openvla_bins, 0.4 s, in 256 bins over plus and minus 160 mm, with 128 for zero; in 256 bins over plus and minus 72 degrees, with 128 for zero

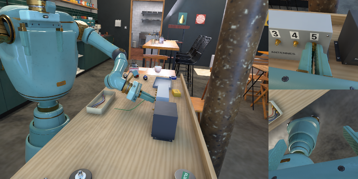R -309 -137 588, -5 94 35, -50 28 -82, 110. L 88 48 836, 90 43 4, -19 49 -85, 8. Base. Camera 1255, 5 -94 -35

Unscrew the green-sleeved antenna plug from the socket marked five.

128 128 128 128 128 128 255 128 128 128 44 118 142 12 128 128 128
